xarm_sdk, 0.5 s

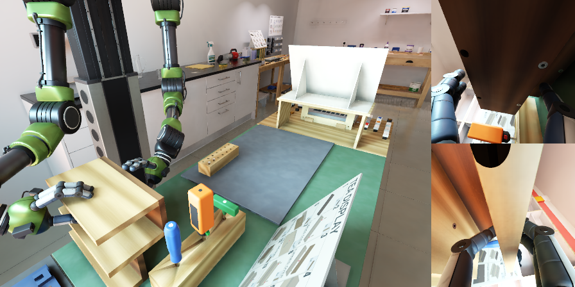R 455 -403 190, 48 87 10, -2 -10 99, 8, tips 0 -11 144, 12 13 146, -12 14 147. L 450 -291 140, 36 -93 9, 0 -10 -99, 126, tips 0 72 146, 12 -71 147, -12 -71 146. Base. Camera 932 -538 534, -55 70 -46, 79 61 -1
right.set_servo_cartesian([455.1, -403.0, 189.9, 84.3, -2.0, 151.2])
right.set_gripper_position(51)
right.move_thumb(0.0, -10.9, 143.8)
right.move_index(11.5, 13.5, 146.3)
right.move_middle(-11.5, 14.1, 146.5)
left.set_servo_cartesian([449.6, -291.0, 140.2, -84.6, -2.3, -159.3])
left.set_gripper_position(850)
left.move_thumb(0.0, 72.3, 145.6)
left.move_index(11.5, -71.3, 146.5)
left.move_middle(-11.5, -71.2, 146.4)
base.move(0.0, 0.0, 0.0)

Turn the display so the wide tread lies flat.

right.set_servo_cartesian([454.5, -403.9, 189.9, 84.4, -2.3, 151.2])
right.set_gripper_position(0)
right.move_thumb(0.0, 26.1, 116.8)
right.move_index(11.5, -20.7, 126.3)
right.move_middle(-11.5, -20.5, 126.2)
left.set_servo_cartesian([457.8, -314.5, 143.3, -84.7, -2.3, -159.2])
left.move_thumb(0.0, 71.6, 145.7)
left.move_index(11.5, -71.4, 146.7)
left.move_middle(-11.5, -71.4, 146.5)
